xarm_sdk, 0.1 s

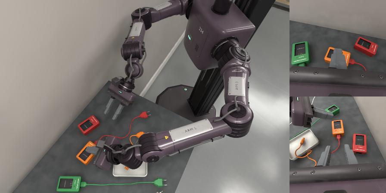R 611 263 124, 60 48 -63, 63 -78 0, 34. L 718 381 96, 68 -48 -56, -59 -81 -1, 0. Camera 617 667 854, -19 -52 -83, -96 27 5
right.set_servo_cartesian([610.6, 262.6, 124.5, 179.9, -50.7, 38.7])
right.set_gripper_position(262)
left.set_servo_cartesian([718.4, 381.5, 95.8, -179.4, -56.2, -36.3])
left.set_gripper_position(0)

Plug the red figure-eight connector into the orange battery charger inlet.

right.set_servo_cartesian([610.1, 262.5, 124.3, 179.9, -50.7, 38.6])
left.set_servo_cartesian([688.0, 382.1, 130.3, -179.7, -56.1, -36.2])
left.set_gripper_position(309)
